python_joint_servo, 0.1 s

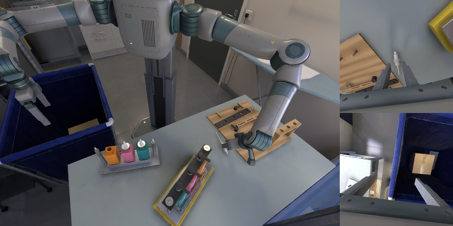R joints 84 57 -92 108 -96 84 -84, 566 -339 229, 0 0 -100, -70 -71 0, 128. L joints 75 76 -115 89 104 -71 34, 358 559 59, -39 -20 -90, 47 -88 0, 37. Torso joints 860. Base. Camera 865 381 789, -64 -20 -74, -30 95 1
right.servo_j([1.459, 0.998, -1.599, 1.893, -1.670, 1.475, -1.460])
right.gripper.move(0.128)
left.servo_j([1.314, 1.326, -2.005, 1.555, 1.823, -1.241, 0.600])
left.gripper.move(0.037)
torso.move(0.860)
base.move(0.000, 0.000, 0.000)

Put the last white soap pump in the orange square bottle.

right.servo_j([1.459, 1.000, -1.599, 1.895, -1.670, 1.475, -1.458])
left.servo_j([1.301, 1.269, -1.998, 1.442, 1.901, -1.308, 0.525])
